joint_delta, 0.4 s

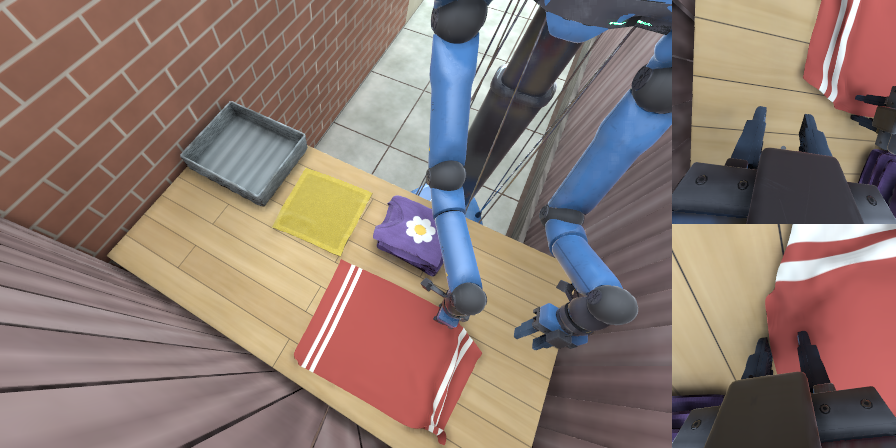R joints -32 38 54 0 -92 -58, 562 93 15, 0 0 -100, 100 1 0, 32. L joints 14 15 112 13 -110 -7, 543 281 132, 31 -14 -94, -2 -99 14, 40. Torso joints 661. Base. Camera 828 -82 977, -34 -23 -91, -50 86 -3

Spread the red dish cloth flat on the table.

R500500495500505500499 B500500500
